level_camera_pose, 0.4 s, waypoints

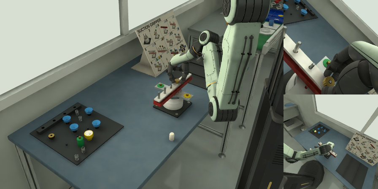R 176 768 1226, 0 100 0, -92 0 39, 21, tips 20 38 149, 31 77 150, 8 79 150, -13 48 80. Base. Camera 916, 0 57 82, 100 1 0
R544692556500600500408500539021t500500500i500500500m500500500r500500500 B500500500

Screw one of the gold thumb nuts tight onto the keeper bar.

R544692556500600500410500544001t503529489i497482494m499482494r500500495
